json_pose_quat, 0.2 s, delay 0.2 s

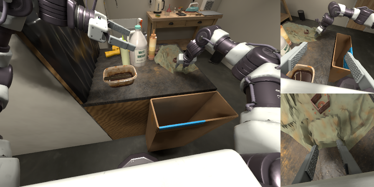R 700 -406 46, 48 -11 -87, -23 -97 0, 48. L 534 -27 326, 13 -88 -46, -99 -9 -11, 104. Camera 131 -12 478, 63 -9 -77, -14 -99 0
{"right": {"position": [0.700, -0.406, 0.046], "rotation": [0.028, 0.961, -0.110, 0.253], "gripper": 0.048}, "left": {"position": [0.534, -0.027, 0.326], "rotation": [0.315, 0.609, -0.598, 0.414], "gripper": 0.104}}

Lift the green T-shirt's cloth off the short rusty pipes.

{"right": {"position": [0.729, -0.413, 0.026], "rotation": [0.030, 0.964, -0.109, 0.239], "gripper": 0.034}, "left": {"rotation": [0.315, 0.609, -0.598, 0.415]}}
